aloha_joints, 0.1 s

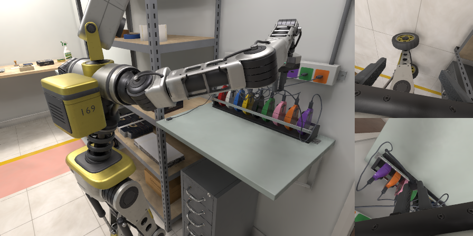R joints 126 65 -114 76 101 -91 -37, 490 -457 1158, 20 1 -98, -70 70 -13, 15. L joints 23 41 -108 46 -43 27 -133, 145 336 523, -23 -31 -92, 96 -24 -16, 110. Torso joints 467. Base. Camera -333 -665 1408, 68 59 -43, 64 -77 -3
[0.402, 0.707, -1.890, 0.804, -0.750, 0.477, -2.323, 1.00, 2.199, 1.141, -1.989, 1.329, 1.760, -1.584, -0.644, 0.14, 0.467, 0.000, 0.000, 0.000]

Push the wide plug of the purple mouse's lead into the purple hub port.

[0.400, 0.705, -1.888, 0.799, -0.749, 0.478, -2.326, 1.00, 2.204, 1.094, -1.977, 1.311, 1.708, -1.475, -0.267, 0.00, 0.468, 0.000, 0.000, 0.000]
